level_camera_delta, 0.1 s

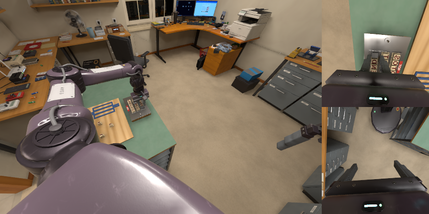R 369 281 69, 0 100 0, -82 0 58, 110. L -138 591 514, 0 100 0, -89 0 -45, 26. Base. Head 35 50. Camera 661, 0 77 64, 100 0 0

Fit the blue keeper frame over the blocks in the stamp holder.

R500500499500500500500 L474480504500521500506 B500500500 E500500
